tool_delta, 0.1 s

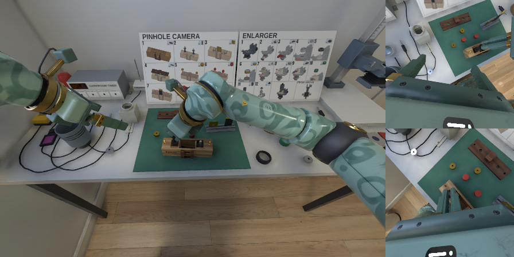R -61 359 302, -45 85 27, 51 0 86, 7. L -226 281 288, 32 83 45, 81 1 -59, 110. Base. Head 2 49. Camera 474, 0 76 66, 100 0 0

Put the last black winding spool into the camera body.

R498499502499500500494 L500500500 B500500500
